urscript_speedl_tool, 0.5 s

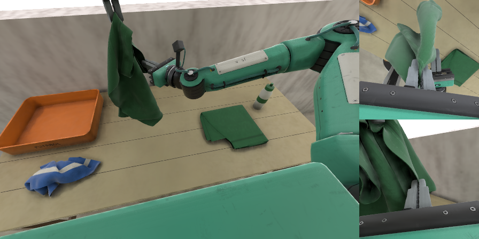R -122 268 467, -78 4 62, 63 1 78, 2. L -173 148 446, 1 100 0, 83 -1 56, 5. Base. Head -12 52. Camera 658, 0 79 61, 100 0 0

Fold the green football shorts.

speedl(in_tool([0.023, 0.025, -0.053, 0.50, -0.03, -0.02]), a=5) # right
rq_move(253) # right
speedl(in_tool([-0.001, 0.003, 0.006, 0.00, -0.01, 0.34]), a=5) # left
rq_move(249) # left
set_base([0.000, 0.000, 0.000])
set_head([0.00, 0.00])
